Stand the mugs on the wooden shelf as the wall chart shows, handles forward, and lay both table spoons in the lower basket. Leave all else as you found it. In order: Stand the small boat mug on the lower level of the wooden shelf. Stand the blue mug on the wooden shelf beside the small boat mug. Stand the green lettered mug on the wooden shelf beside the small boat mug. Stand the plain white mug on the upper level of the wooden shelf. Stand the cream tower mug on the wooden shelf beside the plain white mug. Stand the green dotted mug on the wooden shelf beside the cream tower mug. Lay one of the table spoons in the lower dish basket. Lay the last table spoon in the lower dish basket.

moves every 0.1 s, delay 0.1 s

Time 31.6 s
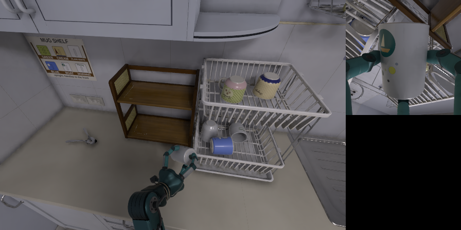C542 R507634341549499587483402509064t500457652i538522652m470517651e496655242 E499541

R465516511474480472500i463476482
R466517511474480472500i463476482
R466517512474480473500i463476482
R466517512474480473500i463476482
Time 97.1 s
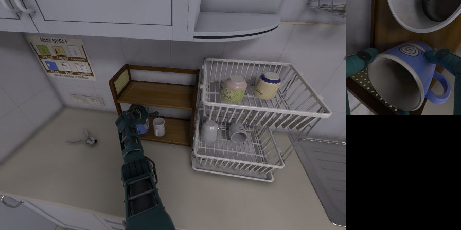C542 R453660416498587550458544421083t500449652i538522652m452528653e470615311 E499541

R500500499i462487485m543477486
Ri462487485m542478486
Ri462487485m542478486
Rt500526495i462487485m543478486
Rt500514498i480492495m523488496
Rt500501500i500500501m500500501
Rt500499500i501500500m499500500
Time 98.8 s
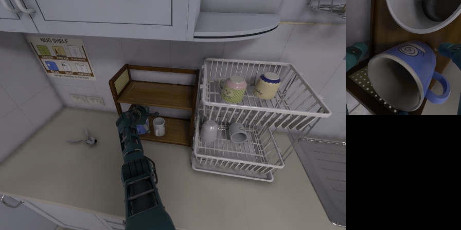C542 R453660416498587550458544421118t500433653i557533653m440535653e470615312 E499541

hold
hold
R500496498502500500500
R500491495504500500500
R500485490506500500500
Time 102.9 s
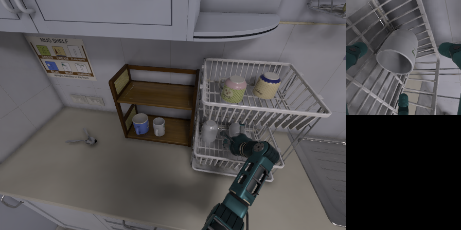C542 R579651380532544584585447496117t500433653i557533653m442534653e532635284 E499541

hold
hold
hold
R503506508t500502500i498499500m501499500
R507511517501501500500t500505500i497498500m503498500
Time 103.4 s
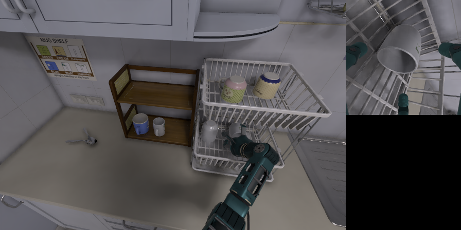C542 R581654381532545583586449494117t500433653i557533653m442534653e533635285 E499541

R510513523
R509512523500500501500m503498500
R507509520t500506500i490494500m509495500
R505507514t500499500i499500500m501500500
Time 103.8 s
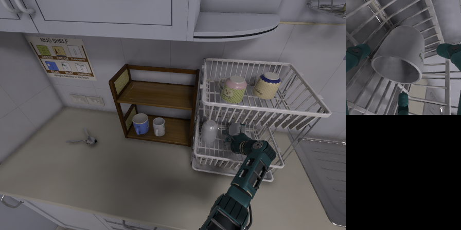C542 R584658387533544583586449493110t500437653i555532653m444532653e536629290 E499541

R503504507t500504500i493496500m507496500
Rt500498500i504502500m497502500
hold
hold
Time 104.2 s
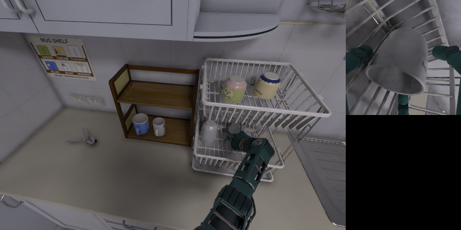C542 R585660392532545583586449494099t500440653i549528653m450529653e538625293 E499541

hold
Rt500504500i498499500m501499500
Rt500507500i496498500m503498500
Rt500506500
Rt500502500i496498500m503498500
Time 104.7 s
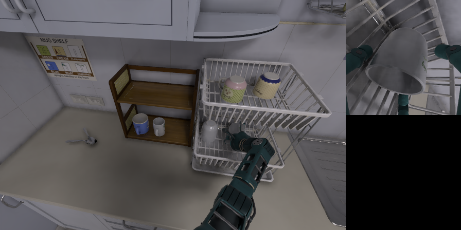C542 R585660392532545583586449494102t500442653i551530653m448530653e538625293 E499541

Ri496498500m503498500
Rt500501500i496498500m503498500
Ri496498500m503498500
Rt500503500i496498500m504498500
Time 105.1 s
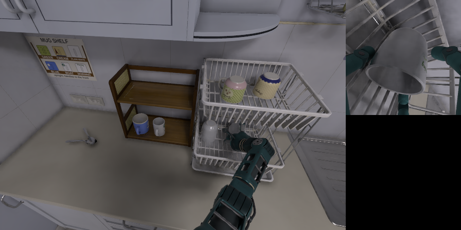C542 R585660392532545583586449494094t500444653i547527653m451528653e538625293 E499541

Rt500504500i496498500m504498500
Rt500504500i496498500m504498500
Rt500499500i496498500m504498500
Ri496497500m504498500
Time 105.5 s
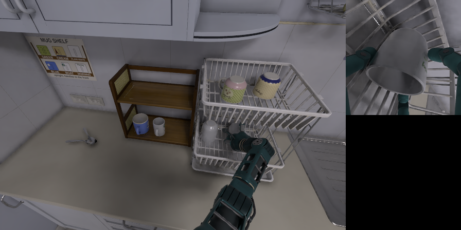C542 R585660392532545583586449494086t500447653i543525653m455526653e538625293 E499541

Ri496497500m504498500
Ri499500500m500500499
Rt500512499i486492497m514492497
Rt500525496i471483490m529483491
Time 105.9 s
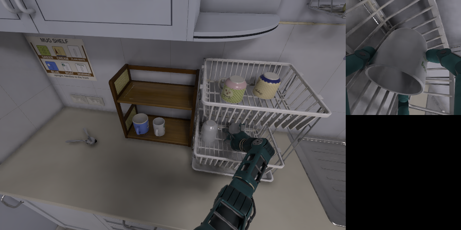C542 R585660392532545583586449494083t500446653i540523653m458525653e538625293 E499541

R500499500t500534491i461478482m540477483
R500494500i463479483m538478484
R500488500
R500482500
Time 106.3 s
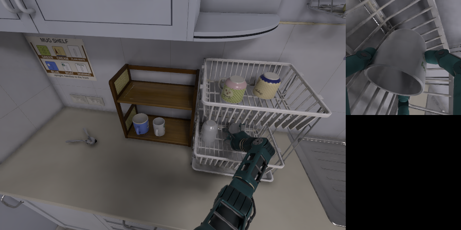C542 R585659392532545583586449494077t500448652i536521652m460523652e538625293 E499541

R500481500i466480484m538478484
R499486500
R499493500
hold
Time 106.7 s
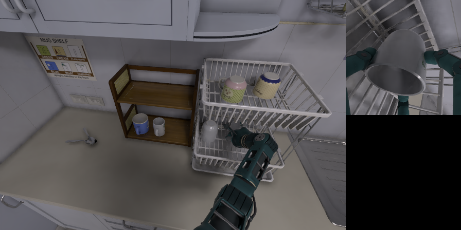C542 R585653392532545583586449494076t500448652i536521652m460523652e539625293 E499541

hold
R495495494502500501500
R489489488503500503500
R481483479503500506500
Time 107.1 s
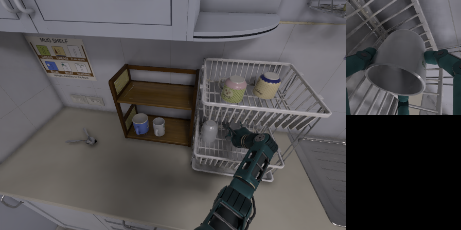C542 R584652391532544584587450493076t500448652i536521652m460523652e538626292 E499541

R475477472504501508500
R467474464504501510500
R462471458505501511500
R458470455504502512500m538477484
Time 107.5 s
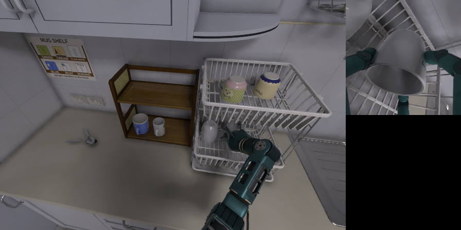C542 R575645381528544585591460491076t500448652i536521652m460523652e532635284 E499541

R457470455503503513500m538477484
R457469456501504515500m538477484
R457470457499504517500m537477484
R458472459496505518500m537476484
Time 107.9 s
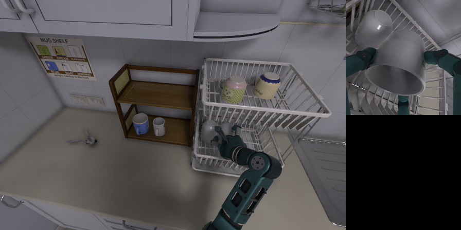C542 R555631361523547585597480485076t500448652i536521652m460523652e525644274 E499541

R459477461494506519500m537476484
R460484465492506519500m537476484
R462492469490506519500m537476484
R463499474488505519500m537476484
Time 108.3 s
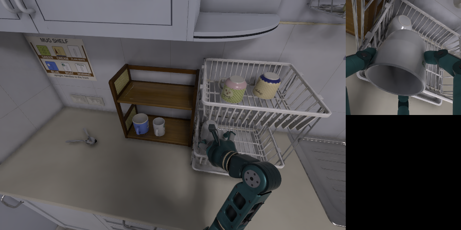C542 R539623346516560578597503477076t500448652i536521652m460523652e523646272 E499541

R463505479487504519500m537476484
R462509487487503518500m537476484
R460511494486502517500m537476484
R457514503484501515500m537476484
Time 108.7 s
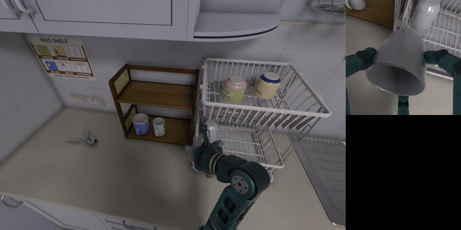C542 R523626338503576565592523469076t500448652i536521652m460523652e520646273 E499541

R454517510482500514500m537476484
R450522518478500513500m537476484
R447526524475500511500m537475484
R445528527472499509500m537475484
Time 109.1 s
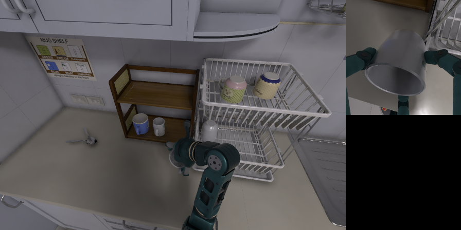C542 R503635343487590541587530460076t500448652i536521652m460523652e513646280 E499541

R445528528471500507500m537475484
R447528527471501505500m537475484
R450527525473502504500m537475484
R457524522476503503500i465481484m537475484
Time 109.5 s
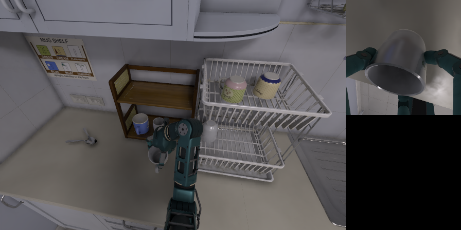C542 R481647352479598501584519449076t500448652i536521652m460523652e503640292 E499541

R464521518480504502500i465481484m536475484
R472517514485504501500i465481484m536475484
R478515511488503501500i465481484m536475484
R486516507492502500500i465481484m536475484
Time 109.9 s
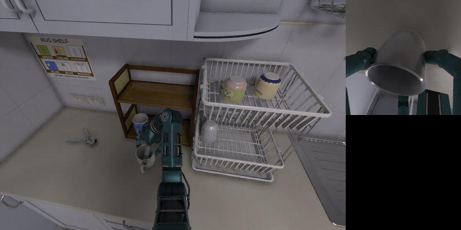C542 R466656358476594475581505442076t500448652i536521652m460523652e495632302 E499541

R492518504495502500500i465481484m536475484
R497516502i465481484m536475484
R499512501i466481484m536475484
R500507500i466481484m536474484
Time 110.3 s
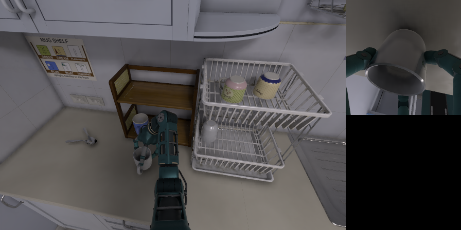C542 R463663360475592469580501440076t500448652i536521652m460523652e493630304 E499541

Ri466481484m536474484
Ri466481484m536474484
Ri466481484m536474484
R500500500t500525495i473485490m529480490
Rt500508499i490495498m510493498
Rt500499500i501500500m500500501
Rt500499500m499501500
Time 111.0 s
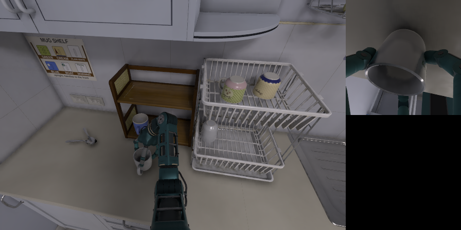C542 R463664360475592470580502440078t500447652i536521652m459524652e493631304 E499541

Rt500499500i501501500m499501500
Rt500499500i501501500m499501500
Rt500495500i506503500m495503500
Rt500489500i515509500m490506500
Rt500489500i516509500m489506500
Rt500495500
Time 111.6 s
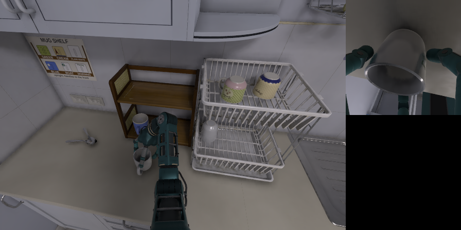C542 R463664360475592470580502440094t500440652i544525653m453527653e493631304 E499541

Rt500501500
hold
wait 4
R503490504t500496500i504502500m496502500
R506480507t500495500m495503500
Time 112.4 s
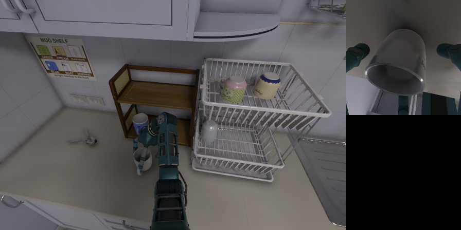C542 R463664360475592470580502440110t500436652i555532652m445532653e493631304 E499541

R506475508501499499500
R505478506503497497500i502501500
R502484504507495494500
R499489502511492491500
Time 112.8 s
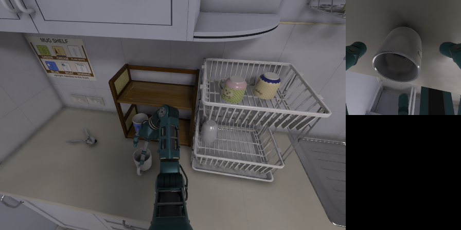C542 R465656363477593471581501441120t500431652i559534653m441534653e494627308 E499541

R496491501515489486500
R495490501519486483500
R495490500521483481500
R495491499522482481500
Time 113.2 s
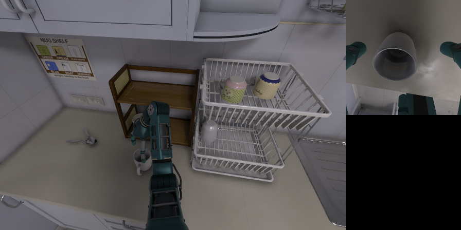C542 R465652364498599489589497454120t500431652i559534653m441534653e488628306 E499541

R495490498522481480500
R496491498521480480500
R496491498520479479500
R496491498520478479500
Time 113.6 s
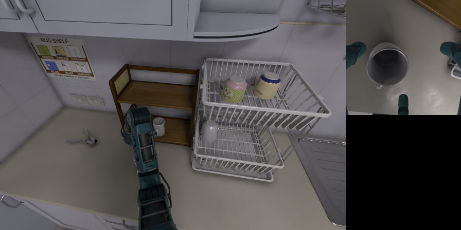C542 R464648365524594523595482476120t500431652i559534653m441534653e480633299 E499541

R496491497519477478500
R496491496517477477500
R497491496515476475500
R498491495514475474500
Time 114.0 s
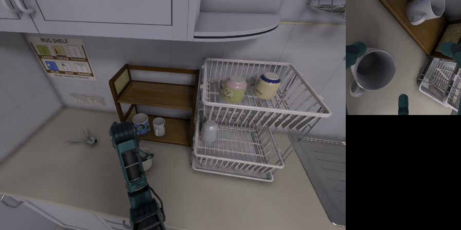C542 R462643365537574556590456498120t500431652i559534653m441534653e476640289 E499541

R498491495513474472500
R498491495511474471500
R499492495509474469500
R499493494507474467500
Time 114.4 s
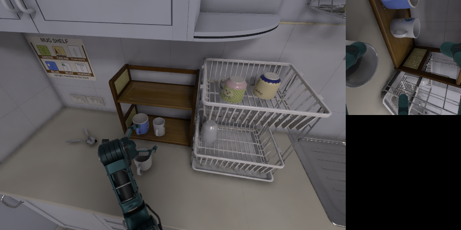C542 R461639364537550579568428514120t500431652i559534653m441534653e475645279 E499541

R499495494505474464500
R499497493503474462500
R500500492500475461500
R500502492498476460500
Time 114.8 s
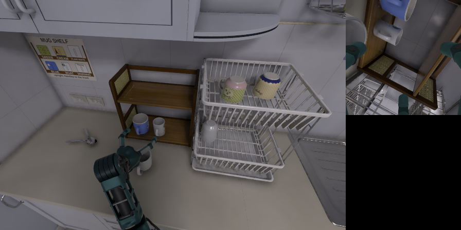C542 R461636361520526594512404524120t500431652i559534653m441534653e478649270 E499541

R500505491496478459500
R499507490493478458500
R499509490490479458500
R499509490488479459500
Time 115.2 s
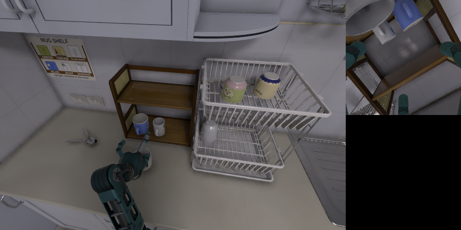C542 R460638357502525597450416523120t500431652i559534653m441534653e480651265 E499541

R498510490487480461500
R498511490485481462500
R498512490484481462500
R498511491483481463500
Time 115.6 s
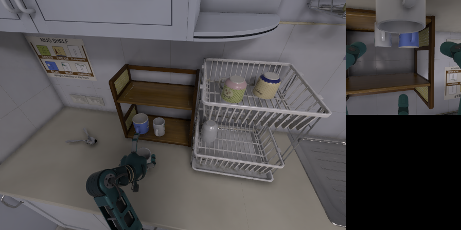C542 R459642353494544590409461514120t500431652i559534653m441534653e479651264 E499541

R498511492482482463500
R498512494482483464500
R499513496483484466500
R500513499485485469500
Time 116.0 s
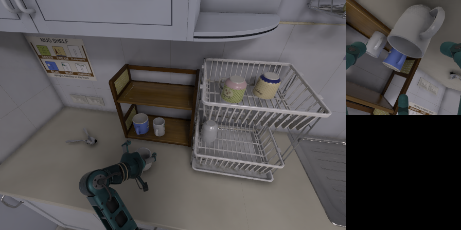C542 R459648349502566575401513492120t500431652i559534653m441534653e476650265 E499541

R501512502487487473500
R501512504489489477500
R500510504491491481500
R500508504493493485500
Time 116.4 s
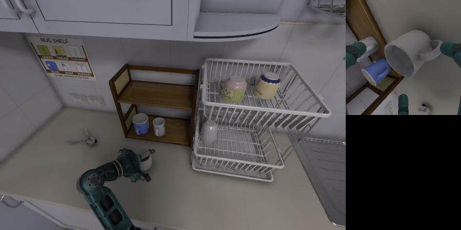C542 R460653349518576562417545469120t500431652i559534653m441534653e474650266 E499541

R500505503496496491500
hold
hold
hold
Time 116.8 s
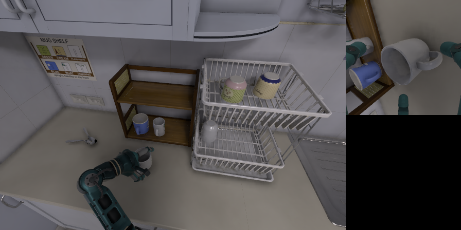C542 R460655350525577558427555460120t500431652i559534653m441534653e474649267 E499541

R502508506
R503516512500499501500
R505521516
R506520516
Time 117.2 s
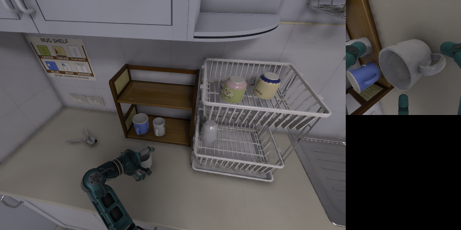C542 R461659354524577559426554459120t500431652i559534653m441534653e475649267 E499541

R506517513
R504513509
R502507505
hold
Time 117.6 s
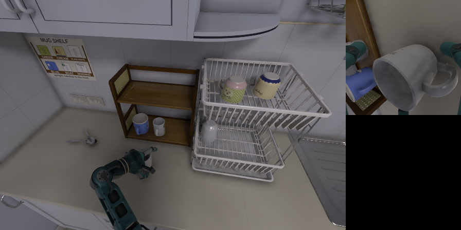C542 R463666358524577559426554459120t500431652i559534653m441534653e476650268 E499541

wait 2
Rt500507500i496498500m504498500
hold
Ri496498500m504498500
Rt500501500i496498500m504498500
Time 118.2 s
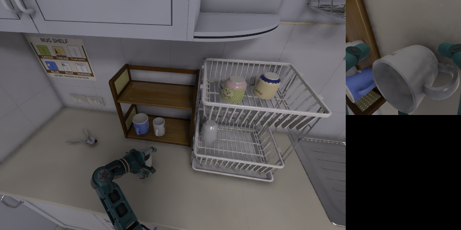C542 R463666359524577559426554459111t500438652i556532652m444532653e476650268 E499541

Ri496498500m504498500
Rt500501500i496497500m504498500
Rt500503500i496497500m504498500
Rt500504500i496497500m504498500
Ri496497500m501500500
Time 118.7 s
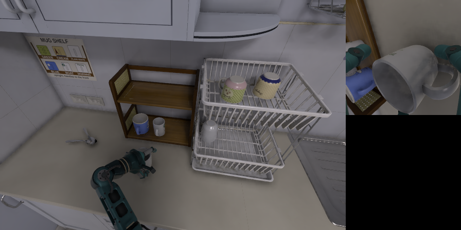C542 R463666359524577559426554459104t500438652i552530652m448530653e476650268 E499541

Rt500503500i496497500
Rt500503500i496497500
Rt500503500i496497500
Rt500503500i496497500
